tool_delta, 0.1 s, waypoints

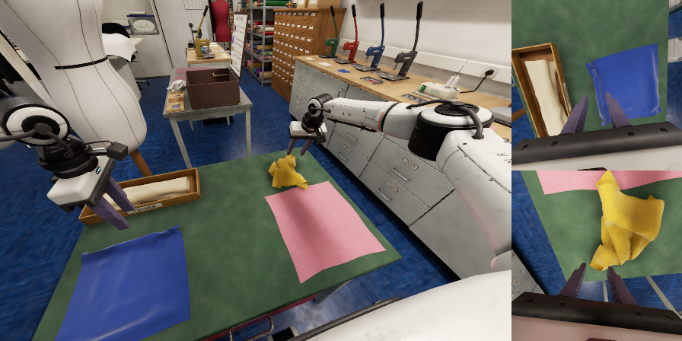R 178 460 612, -10 94 32, -99 -8 -6, 51. L -332 380 238, 0 100 0, 29 0 -96, 42. Base. Head -17 43. Camera 1298, 0 68 73, 100 0 0

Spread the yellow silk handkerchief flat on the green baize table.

R500501532501500501500 L500500500500499500500 B500500500 E498502
